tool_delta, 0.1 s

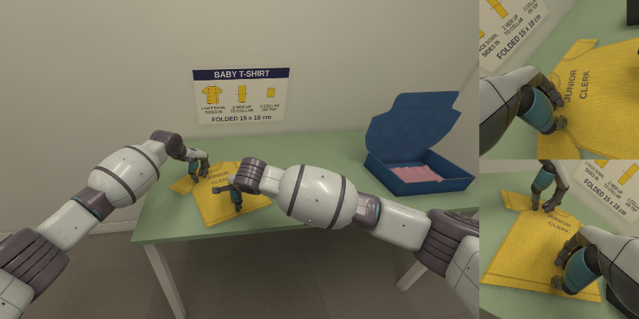R -11 580 546, 0 100 0, -18 0 98, 22, tips 21 37 153, 30 79 154, 5 80 154. L -174 579 701, -1 100 0, -49 0 -87, 22, tips 21 -37 153, 30 -79 155, 6 -79 154. Base. Head -5 35. Camera 1381, 0 57 82, 100 0 0

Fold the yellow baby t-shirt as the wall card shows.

R500500501500500495501t501500499i500500501m500500500 L496510502499499495501t500501500i500500500m500500500 B500500500
